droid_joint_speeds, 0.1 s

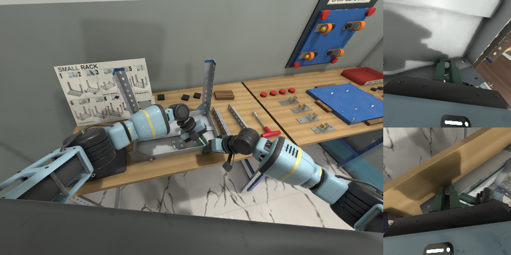R joints 61 31 -65 99 55 -55 47, 494 -41 24, 28 54 -79, -26 84 48, 12. L joints 79 13 -78 60 98 -65 -133, 523 -26 22, -16 -58 -80, 24 -81 53, 12. Torso joints 477. Base. Head 5 49. Camera 141 5 576, 66 5 -75, 8 -100 0

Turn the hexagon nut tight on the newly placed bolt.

[0.39, -0.40, -0.47, 0.15, -1.14, -1.19, 0.57, 0.75, 0.00, 0.00, 0.00, 0.00, 0.00, 0.00, 0.00, 0.98, 0.001, 0.000, 0.000, 0.00, 0.00, 0.00]
